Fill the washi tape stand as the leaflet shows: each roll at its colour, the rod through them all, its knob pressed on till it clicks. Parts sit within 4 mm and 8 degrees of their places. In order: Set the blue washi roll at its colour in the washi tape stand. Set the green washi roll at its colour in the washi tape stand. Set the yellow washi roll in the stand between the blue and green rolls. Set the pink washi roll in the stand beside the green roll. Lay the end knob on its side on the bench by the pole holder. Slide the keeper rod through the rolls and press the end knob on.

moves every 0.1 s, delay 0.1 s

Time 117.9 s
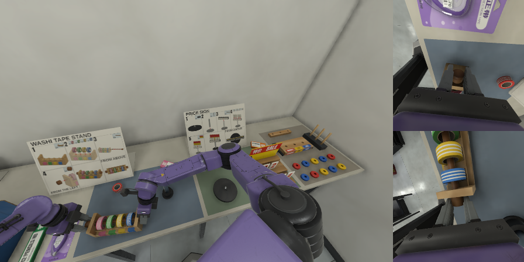C542 R443672296478593472489526596027e535609334 L384672289525597503488500599027e378582213 E462542

hold
R493498499
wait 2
R495498499 L507500501
R496498500 L506500501
R498498500 L504500501
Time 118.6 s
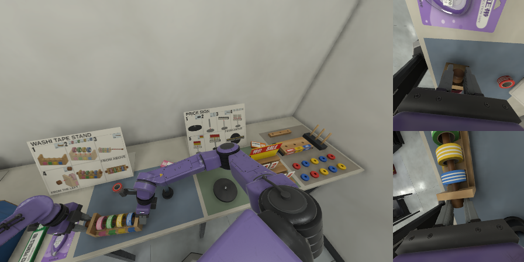C542 R442672296479594472489526596027e534609334 L385672290524597503488500599027e379582213 E462542

R500499500 L501500500
R501499500 L500500500
R502500500 L498500500
hold
R502500500
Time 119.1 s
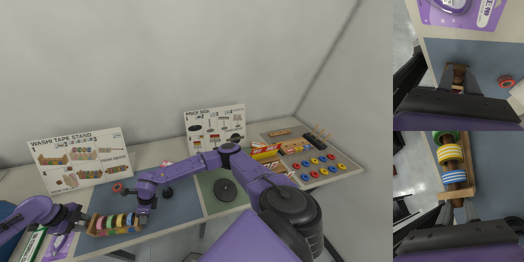C542 R442672296477593472489526596027e535609334 L385672290526597503488500599027e379582213 E462542

hold
hold
R500500500500500500500 L500500500500500500500
hold
hold
hold
R500500500500500500530 L500500500500500500529
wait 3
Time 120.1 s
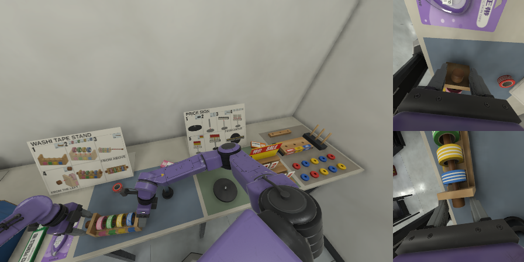C542 R442672296477593472489526596057e535609334 L385672290526596503488500599056e379582213 E462542

R501499500 L499499500
R503497501 L497497500
R506491503500499499524 L493491499500500501524
R510480507 L488480498
R512466511 L482466498
